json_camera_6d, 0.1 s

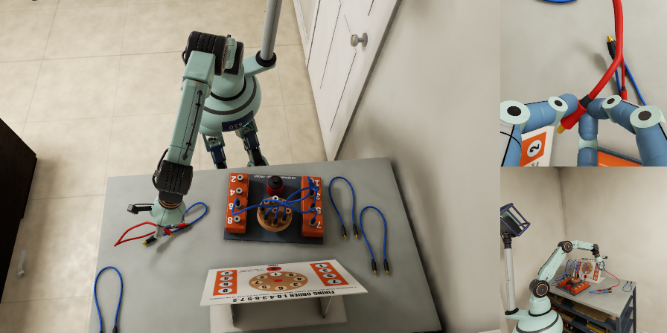R -246 175 1040, -28 60 75, 27 -71 66, 6, tips 0 -15 145, 7 8 144, -4 7 142. Base. Camera 1213, 0 -49 -87
{"arm": {"position": [-0.246, 0.175, 1.040], "rotation": [-0.923, -0.382, -0.038, 0.265, -0.707, 0.655], "gripper": 0.006, "thumb": [0.000, -0.015, 0.145], "index": [0.007, 0.008, 0.144], "middle": [-0.004, 0.007, 0.142]}, "base": [0.000, 0.000, 0.000]}

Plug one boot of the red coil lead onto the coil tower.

{"arm": {"position": [-0.248, 0.136, 0.994], "rotation": [-0.898, -0.406, -0.171, 0.168, -0.674, 0.720], "gripper": 0.040, "thumb": [0.000, 0.020, 0.119], "index": [-0.028, -0.016, 0.104], "middle": [0.027, -0.016, 0.107]}, "base": [0.000, 0.000, 0.000]}
